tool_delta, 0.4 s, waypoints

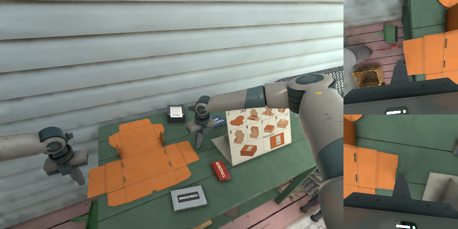R 140 617 538, 0 100 0, 93 0 36, 0. L -390 617 333, 0 100 0, 93 0 37, 0. Base. Camera 651, 0 60 80, 100 0 0

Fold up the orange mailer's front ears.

R500500512500500500500 L501499512500500501500 B500500500
